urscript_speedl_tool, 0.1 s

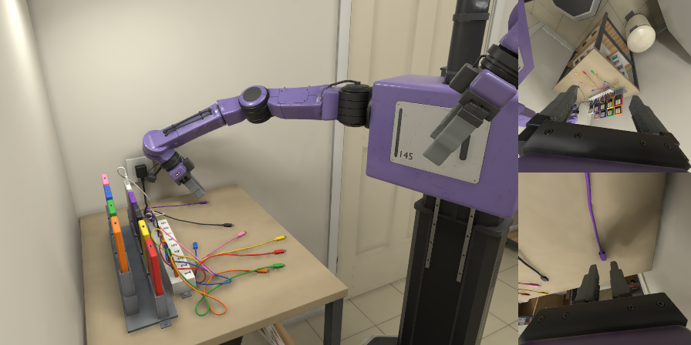R -212 518 1135, 56 82 11, -20 0 98, 23. L 274 185 560, -45 86 24, -47 0 -88, 94. Base. Camera 1343, -1 37 93, 100 3 0

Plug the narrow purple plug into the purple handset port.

speedl(in_tool([0.000, 0.000, 0.000, 0.00, 0.00, 0.00]), a=5) # right
rq_move(191) # right
speedl(in_tool([0.000, 0.000, 0.000, 0.00, 0.00, 0.00]), a=5) # left
rq_move(0) # left
set_base([0.000, 0.000, 0.00])
